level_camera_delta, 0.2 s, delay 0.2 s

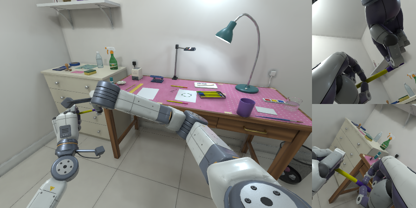R -254 305 502, -25 91 32, -44 -40 80, 0, tips 18 36 106, 19 54 108, 7 45 62, -10 43 56, -22 42 51. L -324 298 472, -27 12 96, 6 99 -11, 0, tips 17 -36 107, 19 -53 109, 6 -46 63, -10 -43 56, -22 -41 51. Base. Head -43 29. Camera 441, 0 48 88, 100 0 0

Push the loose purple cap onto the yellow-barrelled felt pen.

R498500500500499500500t500516492i504482485m500499501r500500500l500500500 L500500500t501480490i506523474m500500500r500500500l500500501 B500500500 E500500
